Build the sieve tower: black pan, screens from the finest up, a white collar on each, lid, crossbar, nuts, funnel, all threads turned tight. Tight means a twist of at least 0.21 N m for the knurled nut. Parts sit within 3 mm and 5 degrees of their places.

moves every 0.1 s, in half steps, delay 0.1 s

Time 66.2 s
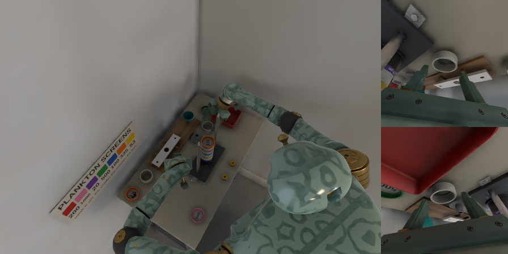C556 R520757422454585474548499412073e600705389 L486752370495585553400500491069e452703278

R502514499
R502506499
hold
hold
R499498498500500500480
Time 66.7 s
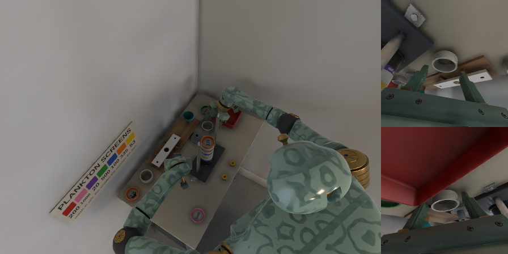C556 R520760422454585474548499412073e600705389 L486752370495585553400500491069e452703278

hold
hold
hold
R500496500
R502484499501500502495
R501466497503504501500
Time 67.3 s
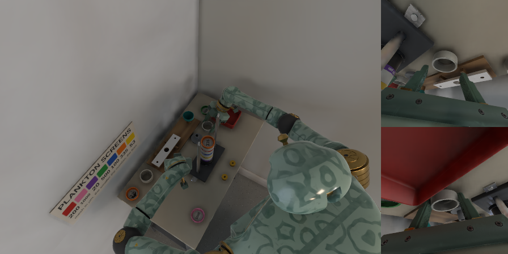C556 R520760422454585474548499412057e601705389 L486752370495585553400500491069e452703278

R498440494502512499500
R495416491500518500500
R494404490498520501500
R494400485498524501500
R493402483498528501500
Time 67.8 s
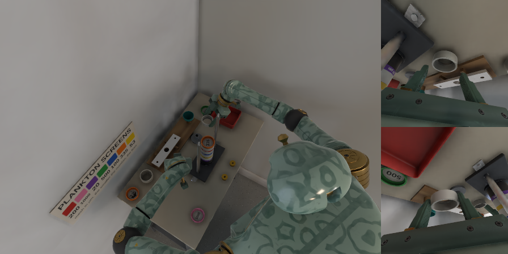C556 R519740420450585482535500406057e609699393 L486752370495585553400500491069e452703278

R493402481498530501500
R491402478498530501500
R491402476500530500500
R491404471500532500500
R491406465500532500500
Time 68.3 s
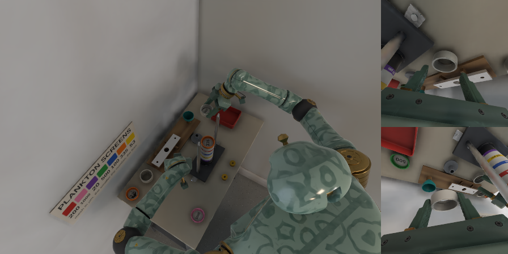C556 R516713414447585497506501400057e612688398 L486752370495585553400500491069e452703278

R489412455498532501500
R488420442498532501500
R488436425498530501500
R489454412500528500500
R495482405499526498500
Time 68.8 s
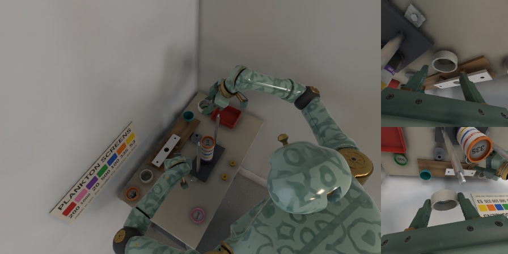C556 R513692399448584513476501403057e607673400 L486752370495585553400500491069e452703278

R502506405497524499500
R509530419498522501500
R517548440498520501500
R519568460497518499500
R517578478497516499500
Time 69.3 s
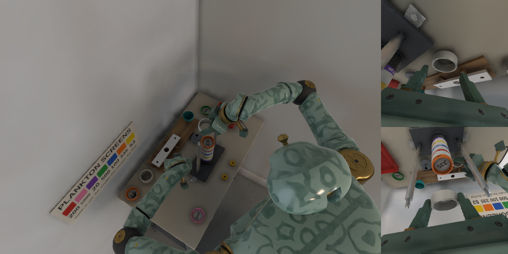C556 R515699378452584524456501410057e602671400 L486752370495585553400500491069e452703278

R512564491498512501500
R507542497500508500500
R504520499
hold
hold
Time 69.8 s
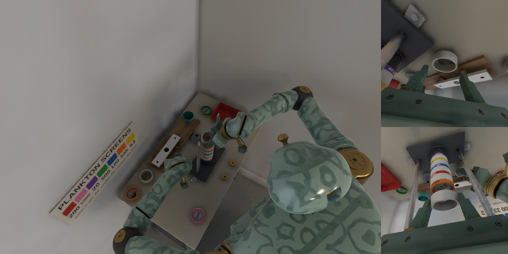C556 R517711376454585528449500414057e602677399 L486752370495585553400500491069e452703278

hold
R500510500e499516498
R499522503
R499522503
R502516499
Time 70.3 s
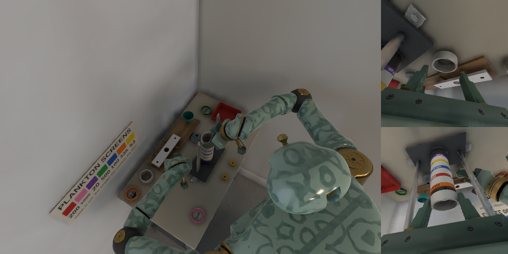C556 R517715377455585527449500414057e603680399 L486753370495585553400500491069e452704278

R501508497
hold
hold
R502500499500500500515
hold
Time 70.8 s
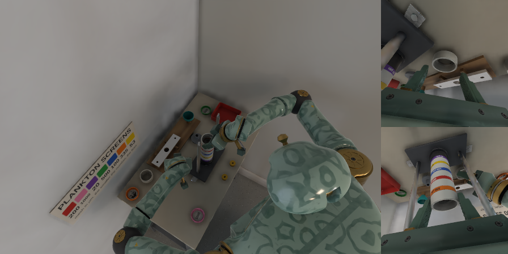C556 R517716376454585527449500414072e603681399 L486752370495585553400500491069e452704278

hold
R500498500
R500496500
R500482500
R499462498
R497434499500496500500
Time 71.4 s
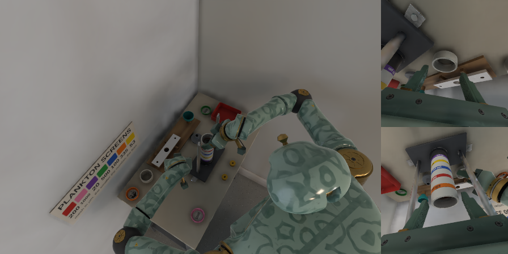C556 R517712376454585527449500414072e603678399 L486752370495585553400500491069e452704278

R494414500500494500500
R489410504500492500500
R484420513500488500503
R483448534500488500500
R485476555500488500500e511516502
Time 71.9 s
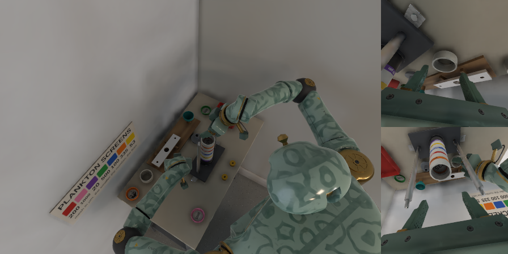C556 R513692380452585523457500410075e601666400 L486752370495585553400500491069e452704278

R494500578500486500500e523538504
R502514594501486502500
R509526600501486502500
R512534596501488502500
R511544594500492500500
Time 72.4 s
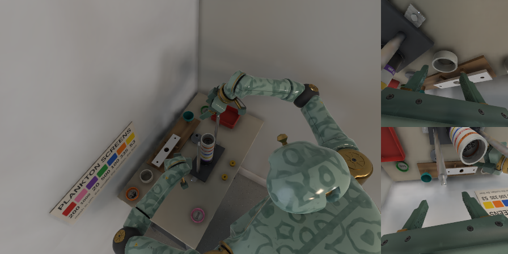C556 R514696405449585516469499405075e609677400 L486752370495585553400500491069e452704278

R511552590502496499500
R510562582503500501500
R510570575503506501500
R507576568503512501500
R505582562500514500500
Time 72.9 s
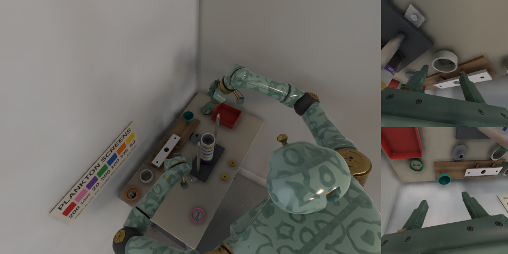C556 R517714427450585517467500406075e612687398 L486752370495585553400500491069e452704278

R505586556500516500500
R505588552503520501500
R505590547503520501500
R502592544500516500500
R501592542500514500500
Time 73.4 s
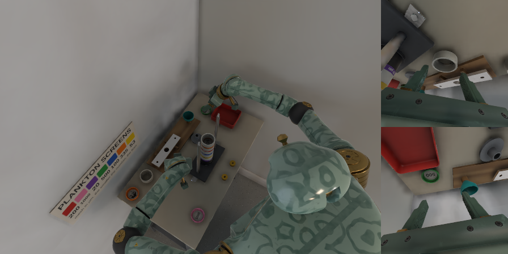C556 R519739442453585524453499412075e608697395 L486752370495585553400500491069e452704278

R502586538502510499500
R502564527
R501540519503502501500
R501518508
R500504500
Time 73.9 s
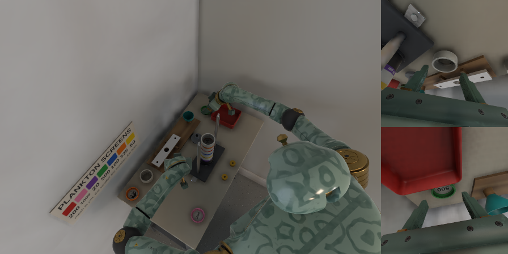C556 R520755449455585527449500414075e603702392 L486752370495585553400500491069e452704278

hold
hold
R496514500
R494528500
R496528500
R500518500
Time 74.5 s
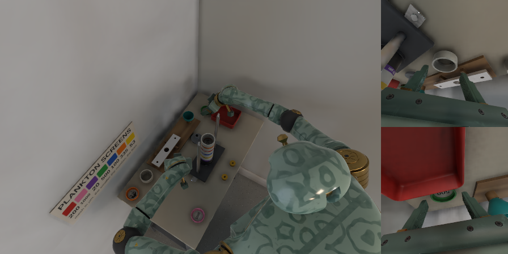C556 R519759449455585527449500414075e601703391 L486753370495585553400500491069e452704278

R502510499
hold
hold
R499500498500500500477
hold
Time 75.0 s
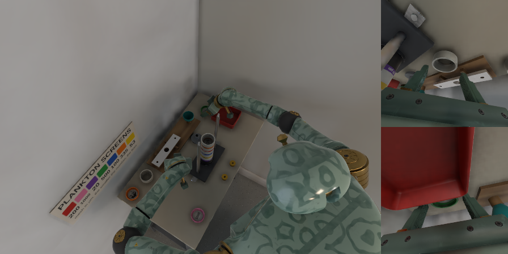C556 R519761449455585528448500414075e600704390 L486752370495585553400500491069e452704278

hold
R502498499
R502496499
R501482497
R500462494
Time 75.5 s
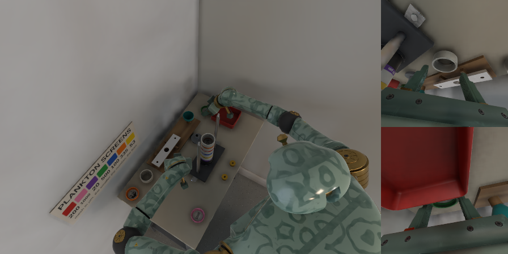C556 R519760449455585528448500414057e601703391 L486753370495585553400500491069e452704278

R502436482
R502414471498500501500
R502406461
R500406455
R498404451
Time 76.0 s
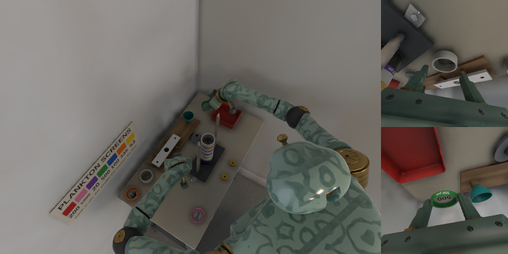C556 R519738441454585528448500414057e609698394 L486752370495585553400500491069e452704278

R499404449e515460516
R498408445e510456515
R496410439
R494416434
R490420429
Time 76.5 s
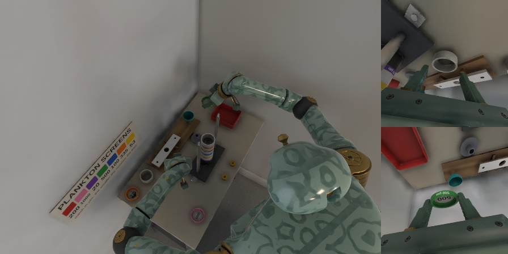C556 R518713426454584528448500414057e611687398 L486753370495585553400500491069e452704278

R487428423
R484434416
R482444410
R479454403
R481466400
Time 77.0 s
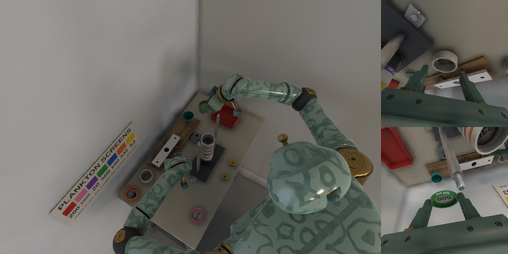C556 R513697403454584528448500415057e605677400 L486753370495585553400500491069e452704278

R484474399
R494488408
R506506421
R519534439
R526556458e508534499
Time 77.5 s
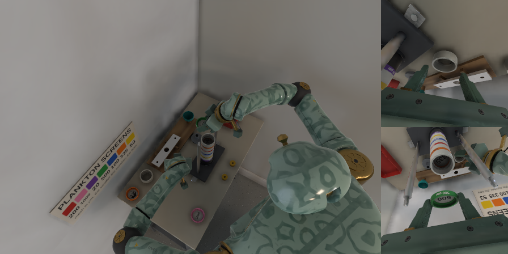C556 R513697380454584528448500414057e598671399 L486752370495585553400500491069e452704278

R525554475e513538499
R517538489e513528499
R509520495
hold
hold
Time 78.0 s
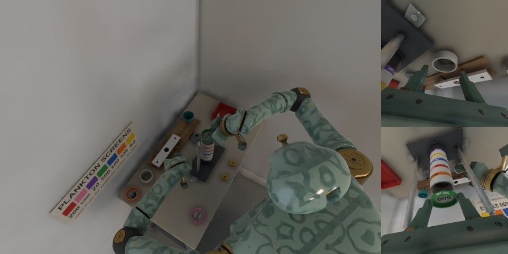C556 R516706376454585527448500414057e601678399 L486752370495585553400500491069e452704278

R502498499
R502500499 L502502499
R502512499 L504518499
R502524499 L505534496
R502526499 L503534497
R502520499 L502526499
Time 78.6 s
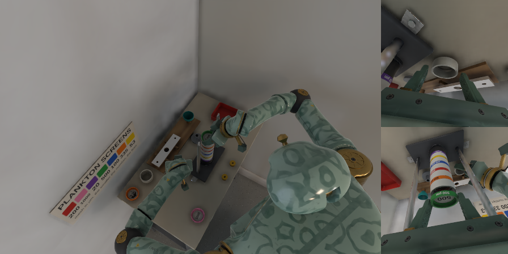C556 R517711376454585527448499414057e602681399 L487758370495585553400500491069e453707278

R502510499 L502514499
hold
hold
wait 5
R502500499500500500515 L500498500500500500483
hold
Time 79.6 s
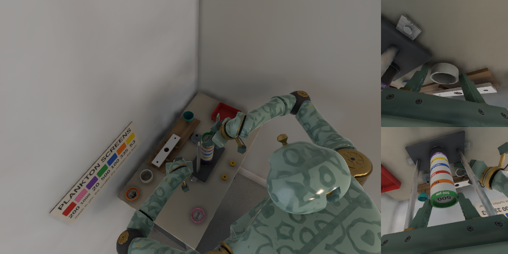C556 R517712376454585527448500414057e602682398 L487760370495585553400500491069e454707278

hold
hold
R501490497 L499490498
R503474497 L501476497499498498500
R503450497501500497500 L499452498499494498500
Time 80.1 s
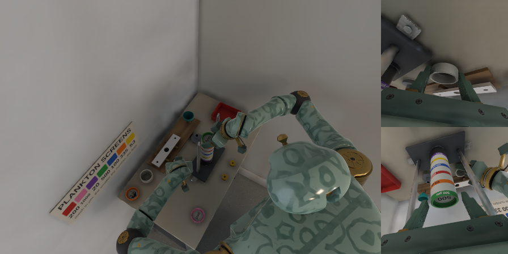C556 R517711376454585527448499414072e602680399 L487759370495585553400500491056e453706278

R500424500 L500428500500492500500
R489418511 L497410499500490500500
R479430528 L497404497500490500500
R470452550500500500503e489490498 L492400497500492500500e481444516
R469476574 L488400496500492500500
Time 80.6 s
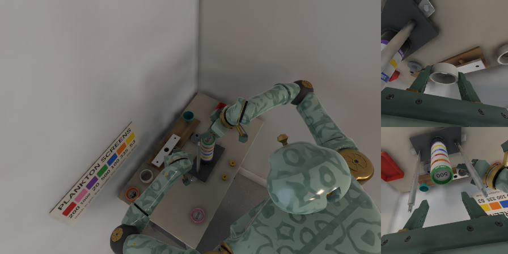C556 R514692381455585528448500414072e598668399 L486737369491585552402500483056e449696281

R478498592 L485402495499488498500
R489516599 L481402495499484498500
R496532600 L483404500500480500500
R497542598 L490412513500478500500
R498550593 L506420526500474500500
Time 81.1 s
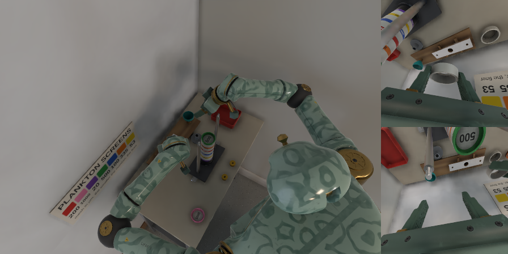C556 R510695406455585527449500414075e601677399 L481710369484585551405501469056e446679287

R498558589 L525428537500470500500
R498568578 L542438542500466500500
R497578563 L550450541500466500500
R497574542 L556462534500466500500
R499558520 L565472524500466500500
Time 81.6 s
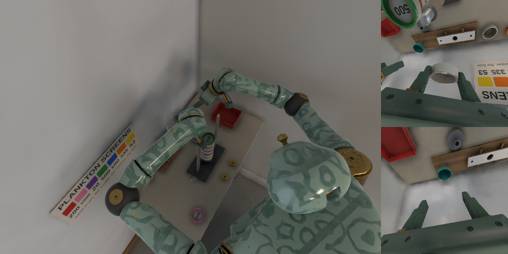C556 R509713427455585527448500414075e601687397 L490694379469585543419500442056e459659306

R500536504 L573488510500466500500
L578510496502468499500
L577528483502468499500
L573542474499470498500
L562542476499478498500
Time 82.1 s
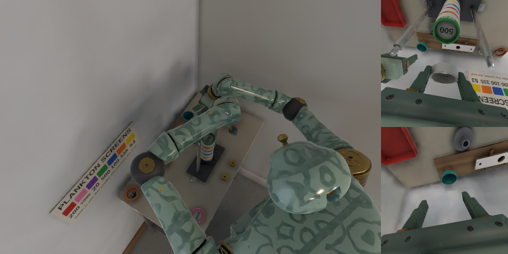C556 R508720428455585527448500414075e602690396 L510696379457585532441500419056e477647318

L541534484499486498500e533502519
L521520492e518510512
L509508496500498500500
hold
hold
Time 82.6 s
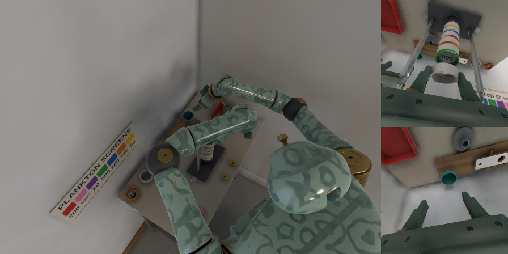C556 R508720428455585528448500414075e602689396 L518703376454585527449500414056e483647321

hold
L499516496
L499530496
L499530496
L501524497
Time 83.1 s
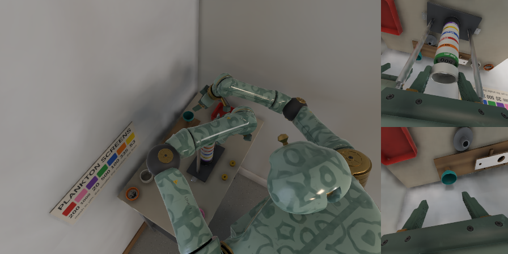C556 R508720428455585527448500414075e602689396 L517707376454585527449500414056e482650322

hold
hold
L500502500
hold
L499500498499500498516
hold
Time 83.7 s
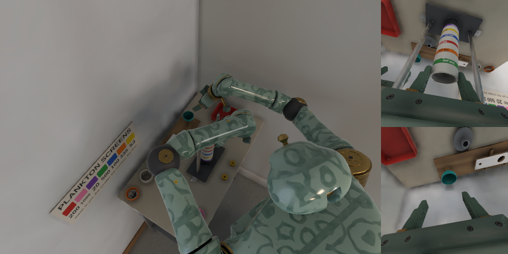C556 R509720428455585528448500414075e602689396 L518709376454585527449500414056e482651322

hold
L502500499
L502496499
L496482501
R500500500498500501500 L493464505500502500500
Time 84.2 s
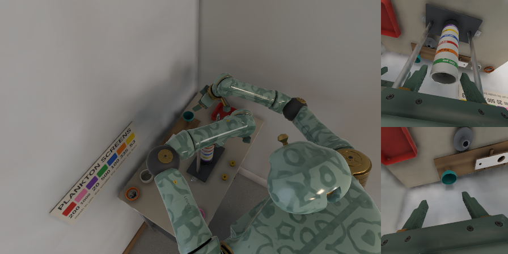C556 R508720428455585527448500414075e602689396 L517708376455585527449500414072e482651321

L488438509e494472490
L485416512503504501500e495464487
L487422511e499462487
L488438507500502500500e501472491
L475472497e482490486
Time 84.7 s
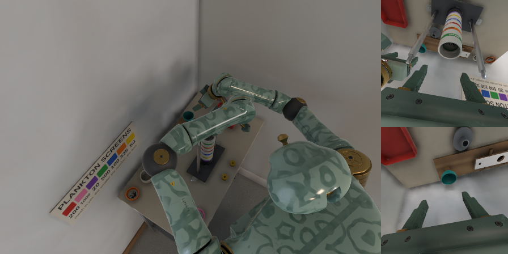C556 R508720428455585527448500414075e602689396 L514690379456585529446500416072e481642318

R499496498 L456500485500502500500e459506477
R498482494500498500500 L432516475500504500500e437518464
R496464489500496500500 L414520467500504500500e424528452
R492438479502490499500 L406526463500504500500e421538445
R485418467500484500500 L407532465501506502500e426546441
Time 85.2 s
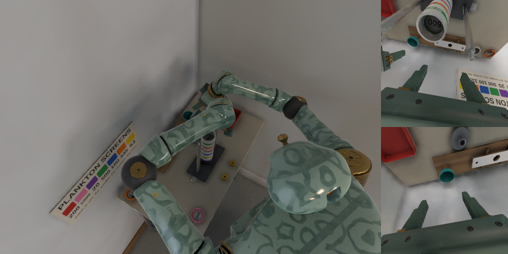C556 R507712426454585525452500412075e601686397 L494694372457585530444501417072e463648308

R482422447500480500500 L412542466499506503500e431558439
R479432429500478500500 L413548465498508501500
R477452414500476500500 L418558465500508500500
R478468404500474500500 L424564470500508500500
R480478398500472500500 L431572471501510502500
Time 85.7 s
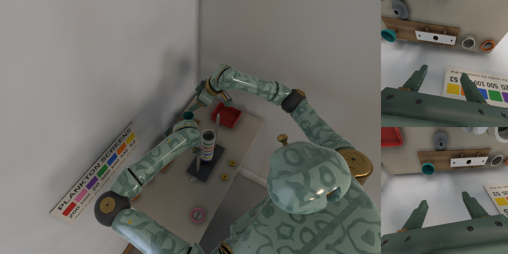C556 R501696406449585515472500404075e596678398 L471708363460585533437501422072e447666289

R482482398500472500500 L438578473501512502500
R482484398498470501500 L442582473500512500500
R484488397498470501500e468502489 L447586474500512500500
R486494398500472500500 L452588476501512502500
R487498396500472500500 L455590479501510502500
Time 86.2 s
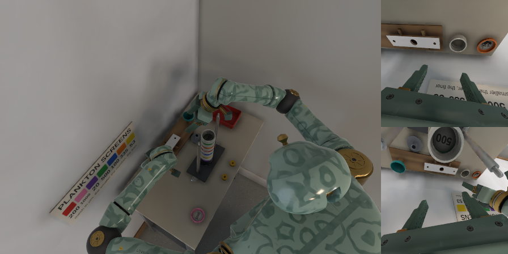C556 R496693378447585501499500400075e588677395 L455732357463585538429500430072e442682272

R489502395500472500500 L463590482500508500500
R492508398500474500500 L472588487500508500500
R495516399498476501500 L485568495
R498526400497478499500e463522478 L496544500
R503536402500480500500e465530475 L503522501500502500500
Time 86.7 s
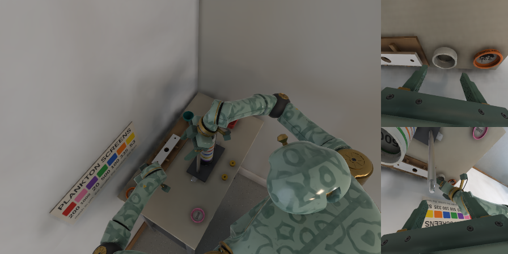C556 R494696350448585488522500403075e579680391 L449752354466585540425500434072e443692265

R509546406500482500500e473536476
R514556415500486500500e481542478
R518566424498490501500e489550476
R521574434e495556476
R524580439500502500500e501560474
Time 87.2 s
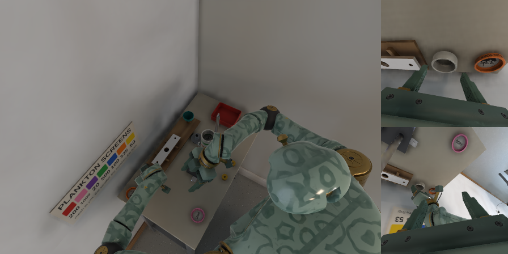C556 R497713328450585482533500406075e574692384 L449753354466585540424500434072e443692265

R525586447500504500500
R527588453500504500500
R527590459
R526592466500502500500
R521594472500502500500
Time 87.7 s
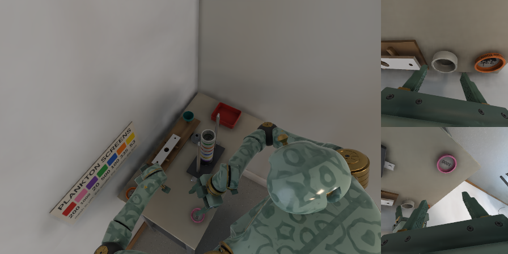C556 R504738315449585484530500405075e578710377 L449753354466585540424500434072e443692265

R517590478
R512570487
R504546494
R501522497
hold
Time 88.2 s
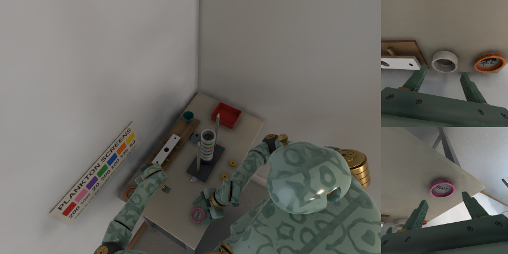C556 R506755312449585485529500404075e584719372 L449753354466585540424500434072e443692265

hold
hold
R501512502
R501526504
R501528502
R501520502
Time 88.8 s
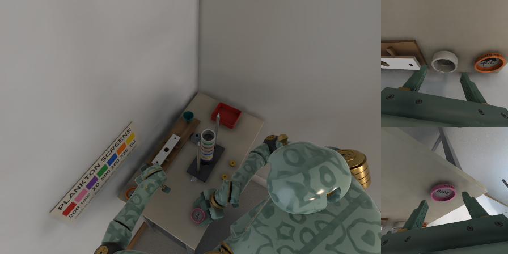C556 R506758312449585484529500404075e586720371 L449753354466585540424500434072e443692265

R500510500
R500504500
hold
R502500499
R502500499500502500477
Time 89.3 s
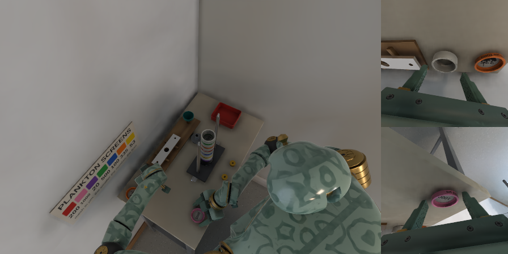C556 R506761313449585484529500404075e586721371 L449753354466585540424500434072e443692265

hold
hold
hold
R500496500
R500482500
R501464504
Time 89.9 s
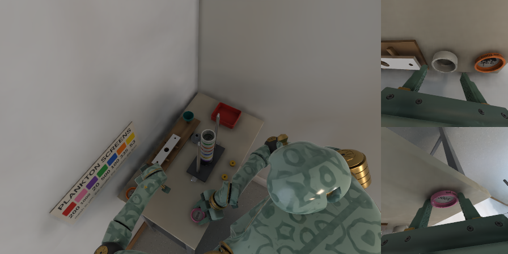C556 R506760313449585485529500404057e586721371 L449753354466585540424500434072e443692265

R505440519
R507420536500502500500
R510412543499510498500
R513412549499518498500
R515412554500524500500
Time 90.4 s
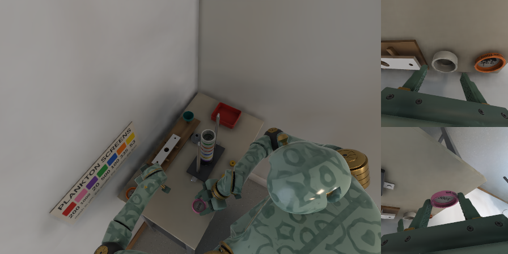C556 R508741321448585487524500403057e585710380 L449753354466585540424500434072e443692265

R518414557500528500500
R521416560500532500500
R525418563500534500500
R527424565501534497500
R529426568501536497500
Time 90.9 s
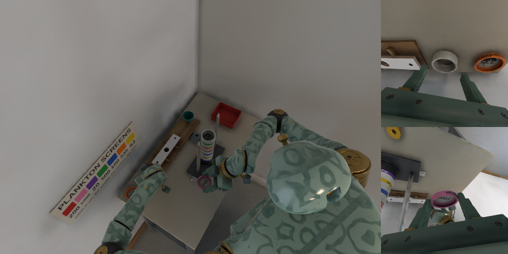C556 R514718337446584502496499400057e587691391 L449753354466585540424500434072e443692265

R528430573500538500500
R528434577500536500500
R522440584500534500500e543438522
R511448590501532497500e541454516
R492468591500530500500e530478510
